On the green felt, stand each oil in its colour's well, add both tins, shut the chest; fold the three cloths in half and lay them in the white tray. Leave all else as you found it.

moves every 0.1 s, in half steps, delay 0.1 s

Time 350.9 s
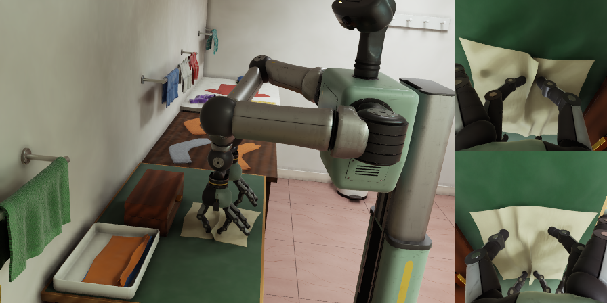C519 R514676621500600500600500491065t500453646i523603629m500535647r477602629e540570680 L506681578499600500400499509015t500518646i523397629m500485647r477398629e504573514

Rt500508500m500495500 Lm500506500
Rt500509499m500496499 Lm500506500
Rt500510499 Lm500506500
Rt500511500m500498500 Lm500506499
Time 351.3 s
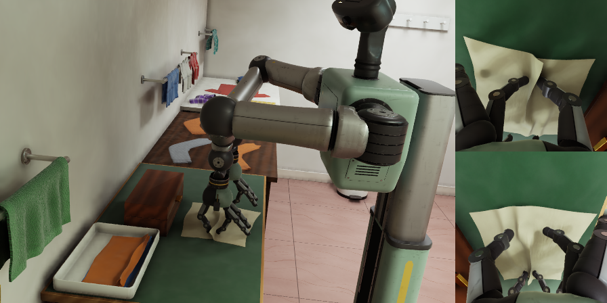C519 R514676621500600500600500491048t500462645i523603629m500527647r477602629e540570680 L506681578500600500400500510011t500518645i523397629m500489647r477398629e504573514

Rt500501500m500496500 Lm500506499
Rt500504499i500497503m500490498r500499501 Lm500506499
Rt500502500i500500499m500501500r500501500 Lm500505500
Rt500502500m500501500 Lm500505500
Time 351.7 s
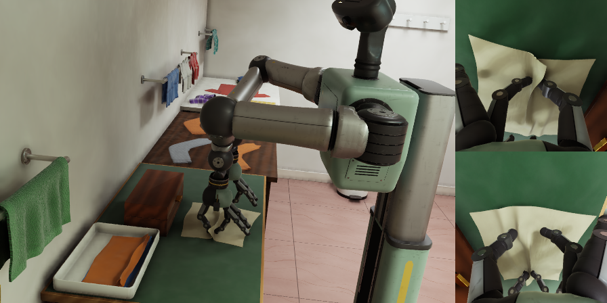C519 R514676621500600499600500491035t500468645i523602630m500521646r477602629e540570680 L506681579500600500400500510005t500518644i523397629m500495646r477398629e504573514

Rt500504500i500501499m500505501 Lm500501499
Ri500504496r500499501 Lt500495499i500502501m500508496r500502502
Ri500504496 Lt500490497i500505504m500514492r500505504
Lt500488496i500506505m500517491r500506505
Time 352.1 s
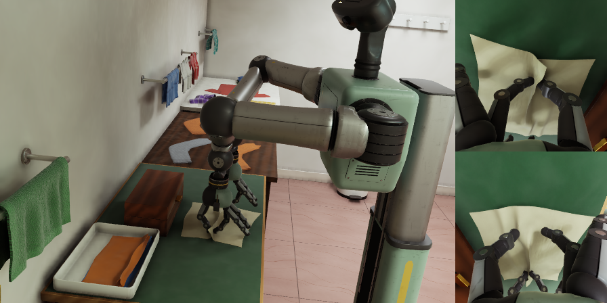C519 R514676621500600499600500491036t500471645i523600631m500525646r477603629e540570680 L506681579500600500400500510000t500516644i523400631m500499645r477399631e504573514

Ri500502498 Li500506505r500506505
Li500506505r500506505
Li500507505r500507505
Li500507504r500507505
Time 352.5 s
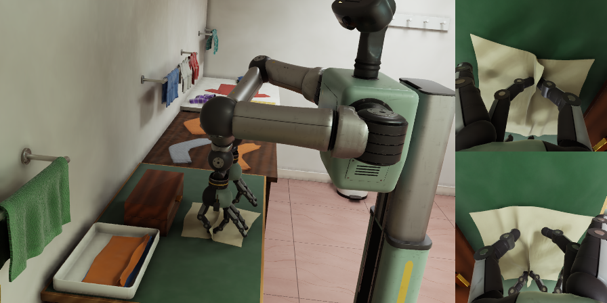C519 R514676621500600500600500491036t500472645i523599632m500525646r477603629e540570680 L506681579500600500400500510000t500516644i523406636m500499645r477406636e504573514

Li500507504r500507504
L502494497i500507504r500507504
L502488497i500507504r500507504
L504478498i500507504r500507504e497482500
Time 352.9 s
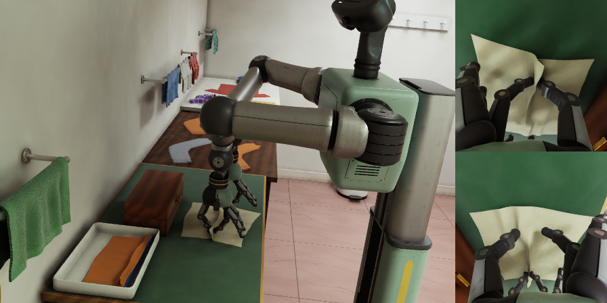C519 R514676621500600499600500491036t500472645i523599632m500525646r477603629e540570680 L506680578500600500400500510000t500516644i523414641m500499645r477414641e504573514

L506472499i500507503r500506503
L506470499
L505472496
L505472496r500502501
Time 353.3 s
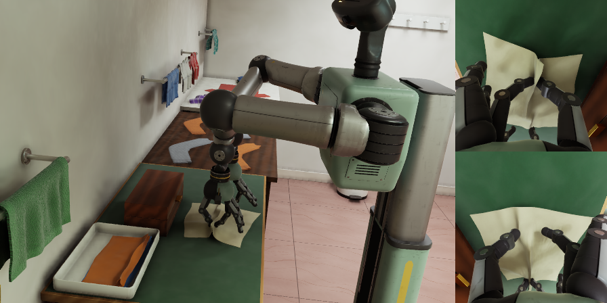C519 R514676621500600499600500491036t500472645i523599632m500525646r477603629e540569680 L507675578500600500400500510000t500516644i523422645m500499645r477421645e504569513

L504472498
L504476498
L504484498
L504490498
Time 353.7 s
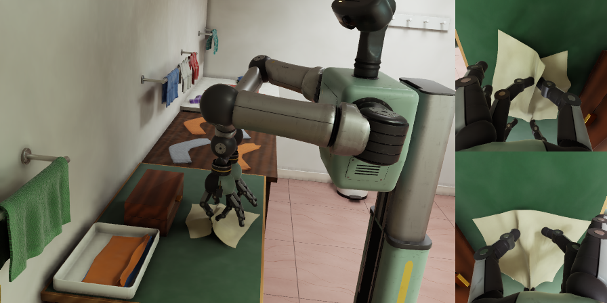C519 R514676621500600500600500491036t500472645i523599632m500525646r477603629e540569680 L507669578500600500400500510000t500516644i523422645m500499645r477422645e504565512

hold
hold
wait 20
R502498497t500498500m500503500
R502500494t500494500m500506500
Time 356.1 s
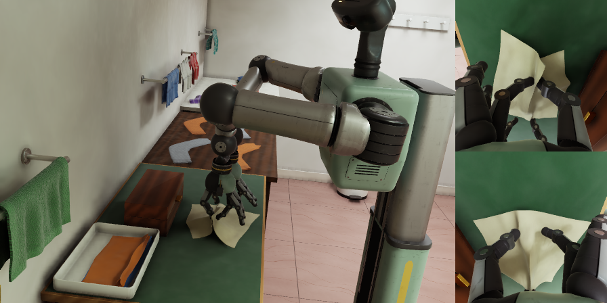C519 R514676621500600499600500491036t500472645i523599632m500525646r477603629e540569680 L507669578500600500400500510000t500516644i523422645m500499645r477422645e504565512

R501502493t500493500m500507500
R499502494t500495500
R499504494
R499508494
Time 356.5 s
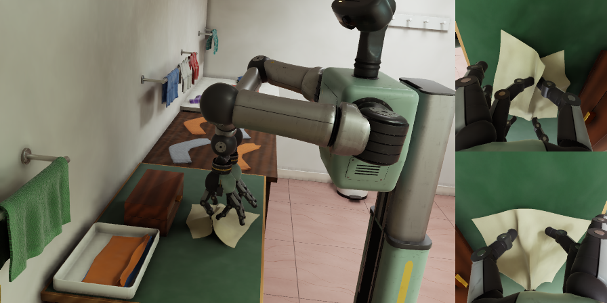C519 R514677620500600500600500491048t500466645i523599632m500532646r477603629e539570680 L507669578500600500400500510000t500516644i523422645m500499645r477422645e504565512

R501510496
R502510497
R501510498
R501510498
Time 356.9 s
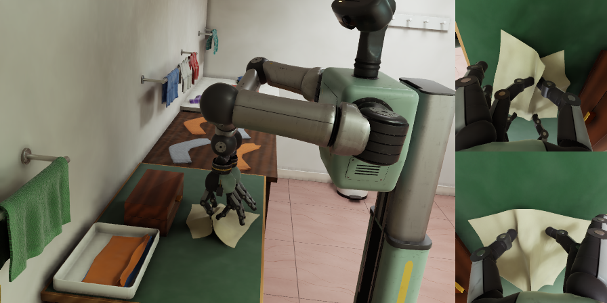C519 R514680619500600500600500491049t500466645i523599632m500533646r477603629e537571679 L507669578500600500400500510000t500516644i523422645m500499645r477422645e504565512

R504508498
R504506498
R501504498
hold
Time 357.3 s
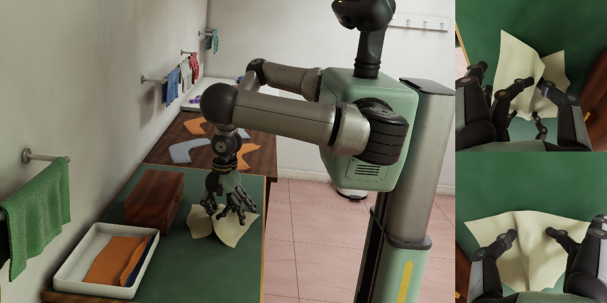C519 R514681619500600500600500491049t500466645i523599632m500533646r477603629e537572678 L507669578500600500400500510000t500516644i523422645m500499645r477422645e504565512

R501502498
hold
Rm500500501
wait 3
Rm500501501
hold
hold
Rm500501502
hold
hold
R501504498
hold
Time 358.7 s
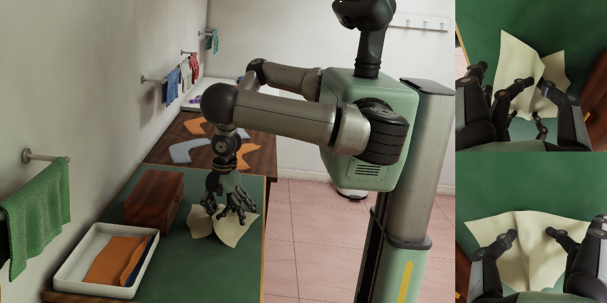C519 R514681619500600499600499491049t500466645i523599632m500533647r477603629e537572678 L507669578500600500400500510000t500516644i523422645m500499645r477422645e504565512

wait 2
Rm500501501
Rt500503500m500497500
Rt500505500m500494500
hold
Rt500505500
Rt500505500m500499500
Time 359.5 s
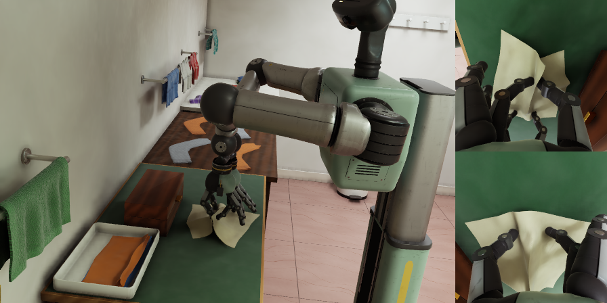C519 R514681619501600499600499491044t500470645i523599632m500532647r477603629e537572678 L507669578500600500400500510000t500516644i523422645m500499645r477422645e504565512

Rt500505500
Rt500505500
Rt500505500m500500501
Rt500505500
Rt500505500
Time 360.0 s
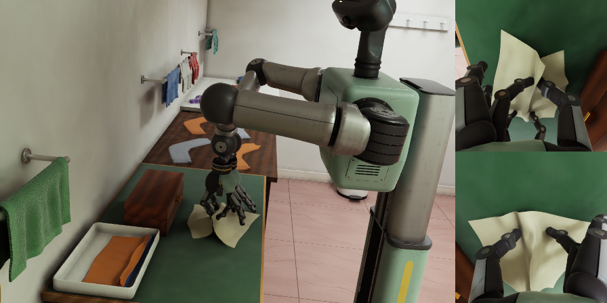C519 R514681619500600500600500491040t500475645i523599632m500533646r477603629e537572678 L507669578500600500400500510000t500516644i523422645m500499645r477422645e504565512

Rt500505500
Rt500505500
Rt500505500
Rt500505500
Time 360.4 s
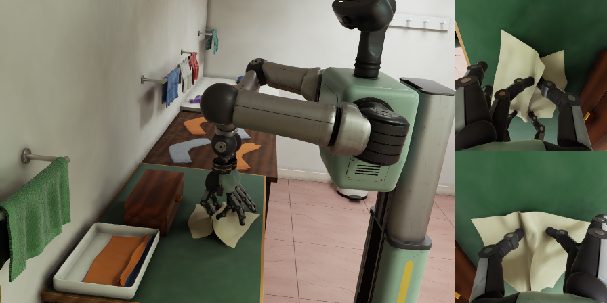C519 R514681619500600500600500491036t500479645i523599632m500533647r477603629e537572678 L507669578500600500400500510000t500516644i523422645m500499645r477422645e504565512

Rt500505500
Rt500505500
Rt500505500
Rt500505500
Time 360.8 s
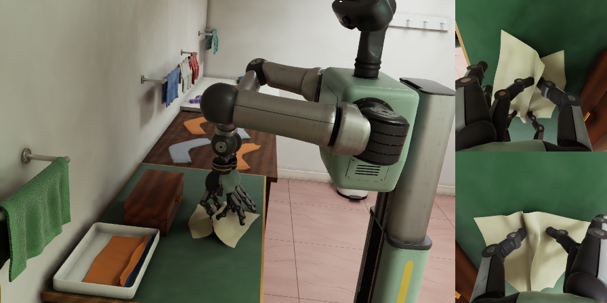C519 R514681619500600500600500491032t500484645i523599632m500533647r477603629e537572678 L507669578500600500400500510000t500516644i523422645m500499645r477422645e504565512

Rt500506500m500499500
Rt500506500
Rt500506500m500499500
Rt500504498m500493499
Rt500509496i500500499m500485497r500497503
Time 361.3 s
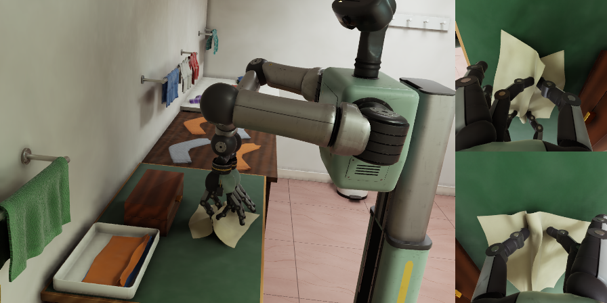C519 R513681619499600500600500491027t500489646i523599632m500534647r477603629e537572678 L507669578500600500400500510000t500516644i523422645m500499645r477422645e504565512

Rt500513493i500497503m500478494r500493506
Ri500494504m500480495r500492506
Rt500510496i500494504m500487497r500493506
Rt500508498i500494504m500492498r500494505
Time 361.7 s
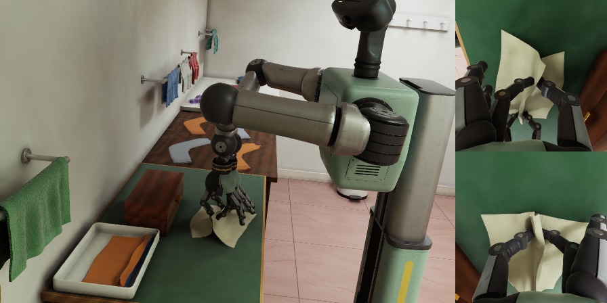C519 R514682619500600500600500491000t500499641i523594636m500516643r477596635e537573678 L507669578500600500400500510000t500516644i523422645m500499645r477422645e504565512

Ri500493504r500493504
Rt500508497i500493504m500490497
Rt500509497i500493504m500489497r500497502
Ri500493504
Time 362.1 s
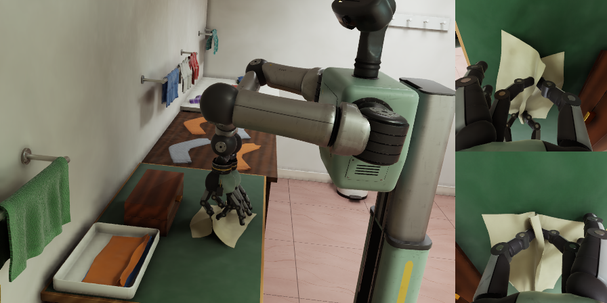C519 R514682619500600500600500491000t500500642i523586641m500517644r477586642e537572678 L507669578500600500400500510000t500516644i523422645m500499645r477422645e504565512

Rt500509496i500493503m500488496
Rt500509496m500487496
Ri500497501m500486496
hold
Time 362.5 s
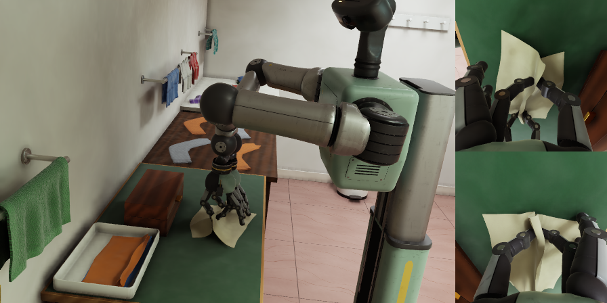C519 R514681619500600500600500491000t500500643i523578645m500518645r477586642e537572678 L507669578500600500400500510000t500516644i523422645m500499645r477422645e504565512

Rt500510495
hold
hold
hold
Rm500485495
hold
hold
R503498500
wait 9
R501496498
R501494498
R500488497
R500482497
